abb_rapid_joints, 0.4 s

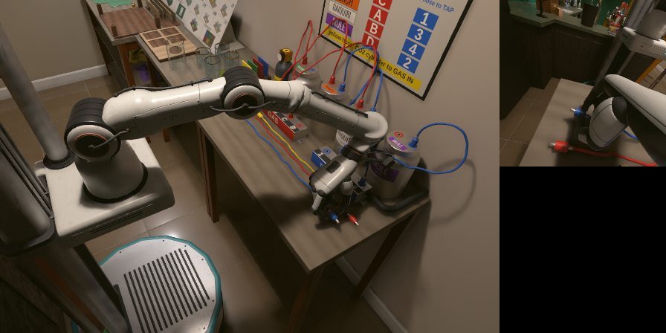R joints 19 73 45 -62 120 141, 600 -322 28, -6 -33 -94, -98 18 0, 2, tips 25 49 154, 26 82 156, 9 64 89, -15 61 79, -32 60 71. Torso joints 595. Base. Camera 69 -696 866, 36 59 -72, 87 -50 2
MoveAbsJ [19.2,73.1,45.5,-62.2,119.8,141.2], vmax, fine, tool0;
g_MoveTo 2.3;
Set_thumb [24.7,49.2,153.9];
Set_index [25.6,81.6,156.4];
Set_middle [9.5,63.8,88.8];
Set_ring [-14.5,60.8,78.7];
Set_little [-31.5,59.7,71.4];
Set_torso [595.0];
Set_base [0.0,0.0,0.0];

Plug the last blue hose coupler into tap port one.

MoveAbsJ [22.1,68.3,49.9,-55.9,119.2,138.9], vmax, fine, tool0;
g_MoveTo 0.0;
Set_thumb [25.6,55.9,151.3];
Set_index [26.8,74.3,152.7];
Set_middle [9.5,63.3,89.1];
Set_ring [-14.8,60.7,78.9];
Set_little [-30.8,59.4,71.5];
